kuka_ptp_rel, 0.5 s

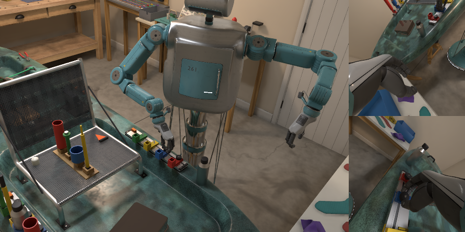R joints 12 40 -55 116 22 -51 15, 316 -104 30, 0 0 -100, 70 71 0, 18, tips 8 30 123, 25 61 125, 7 65 125. L joints 54 88 -58 104 96 -68 -26, 364 459 247, -24 20 -95, -73 61 31, 40, tips 15 -19 124, 24 -74 125, 6 -74 126. Torso joints 468. Base. Camera 1553 144 1066, -82 -15 -55, -22 97 6

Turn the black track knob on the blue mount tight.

R: PTP_REL {A1 -1.90, A2 -1.30, A3 1.31, A4 0.48, A5 -4.06, A6 -1.71, A7 4.10}
R: GRIP(2.9)
R: SET_thumb({thumb_x 1.7, thumb_y -2.2, thumb_z 1.3})
R: SET_index({index_x 0.3, index_y 1.0, index_z 0.5})
R: SET_middle({middle_x 0.3, middle_y 0.3, middle_z 0.5})
L: GRIP(39.7)
